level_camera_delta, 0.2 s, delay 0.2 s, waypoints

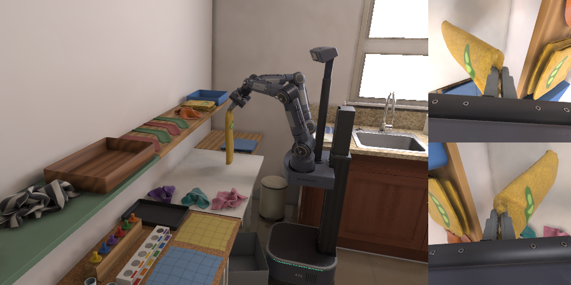R 143 474 2125, -60 80 -1, 78 58 -22, 4. L 110 473 2012, -51 80 33, -78 -59 22, 4. Base. Camera 1670, 0 33 94, 100 -1 0

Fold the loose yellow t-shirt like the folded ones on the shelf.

R465525510500500501499 L465525510500500501502 B500500500
